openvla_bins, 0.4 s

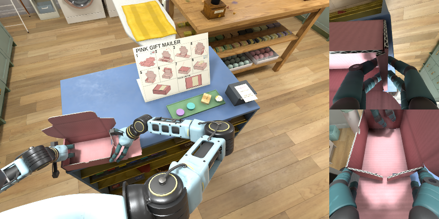R -238 172 837, -69 51 50, -21 -81 54, 112, tips 18 -73 128, 19 76 126, -19 70 129, -19 -69 129. L -449 191 816, -10 12 99, -99 12 -11, 4, tips 19 10 132, 19 -10 131, -19 -7 128, -19 13 134. Base. Camera 1627, 2 -56 -83

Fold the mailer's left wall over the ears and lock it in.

130 128 128 128 128 128 255 128 128 128 128 128 128 128 128 128 128 128 128 130 127 128 128 128 129 0 128 128 128 128 128 128 128 128 128 128 128 128 128 128 128
